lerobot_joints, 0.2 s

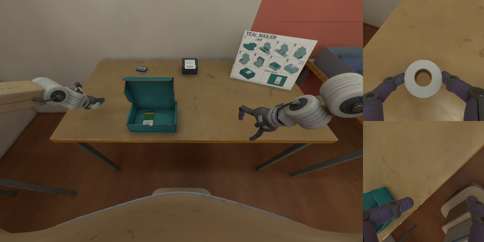R joints 84 61 -94 128 -57 -26 -69, 398 -256 172, 44 25 -86, -67 -54 -50, 86, tips 0 -23 130, 0 79 144. L joints 84 45 -120 70 -30 -25 -132, 579 480 95, 59 26 -77, 41 -91 0, 52, tips 0 34 146, 0 -34 146. Torso joints 553. Base. Head 0 55. Camera 91 0 631, 57 0 -82, 0 -100 0
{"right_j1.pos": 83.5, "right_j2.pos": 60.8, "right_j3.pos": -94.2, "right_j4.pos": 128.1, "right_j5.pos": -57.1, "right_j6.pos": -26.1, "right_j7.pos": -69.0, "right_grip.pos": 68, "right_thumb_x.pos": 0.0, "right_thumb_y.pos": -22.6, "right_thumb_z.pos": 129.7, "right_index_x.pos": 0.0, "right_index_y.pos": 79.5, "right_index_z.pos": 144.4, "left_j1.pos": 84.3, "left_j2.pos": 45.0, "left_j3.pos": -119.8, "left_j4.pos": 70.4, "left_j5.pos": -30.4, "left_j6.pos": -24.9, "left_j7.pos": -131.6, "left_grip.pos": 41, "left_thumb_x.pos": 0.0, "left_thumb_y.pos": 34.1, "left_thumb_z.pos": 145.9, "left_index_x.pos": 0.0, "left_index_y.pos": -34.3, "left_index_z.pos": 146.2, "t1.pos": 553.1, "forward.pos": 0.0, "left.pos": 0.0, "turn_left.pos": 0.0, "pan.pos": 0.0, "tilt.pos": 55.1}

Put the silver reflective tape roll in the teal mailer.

{"right_j1.pos": 83.5, "right_j2.pos": 60.8, "right_j3.pos": -94.2, "right_j4.pos": 128.2, "right_j5.pos": -57.1, "right_j6.pos": -26.2, "right_j7.pos": -69.0, "right_grip.pos": 68, "right_thumb_x.pos": 0.0, "right_thumb_y.pos": -22.5, "right_thumb_z.pos": 129.9, "right_index_x.pos": 0.0, "right_index_y.pos": 79.4, "right_index_z.pos": 144.4, "left_j1.pos": 84.9, "left_j2.pos": 46.0, "left_j3.pos": -119.9, "left_j4.pos": 73.4, "left_j5.pos": -30.5, "left_j6.pos": -26.1, "left_j7.pos": -131.6, "left_grip.pos": 30, "left_thumb_x.pos": 0.0, "left_thumb_y.pos": 19.5, "left_thumb_z.pos": 143.0, "left_index_x.pos": 0.0, "left_index_y.pos": -12.8, "left_index_z.pos": 141.4, "t1.pos": 553.1, "forward.pos": -0.3, "left.pos": -0.2, "turn_left.pos": 0.0, "pan.pos": 0.0, "tilt.pos": 55.0}
